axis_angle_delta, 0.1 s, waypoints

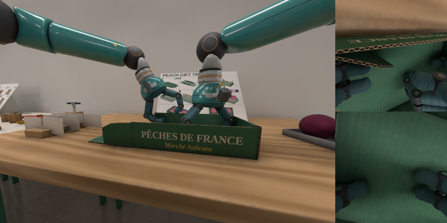R 496 -23 8, 0 0 -100, -34 94 0, 55, tips 0 -37 134, 12 36 136, -12 36 136. L 539 89 52, 1 -53 -85, 0 -85 53, 44, tips 0 31 129, 12 -31 131, -12 -30 131. Base. Camera 178 19 118, 97 21 -12, 21 -98 0

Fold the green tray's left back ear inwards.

right position: 0.0 0.0 -1.5; rotation: -0.75 0.65 -0.08 0.6; gripper: 5.7; thumb: 0.0 0.3 0.1; index: 0.0 0.4 0.3; middle: 0.0 0.4 0.2
left position: -0.1 0.3 2.7; rotation: 0.36 0.41 -0.84 1.2; gripper: 4.4; thumb: 0.0 0.0 0.0; index: 0.0 0.1 0.0; middle: 0.0 0.0 0.0
base: 0.0 0.0 0.0
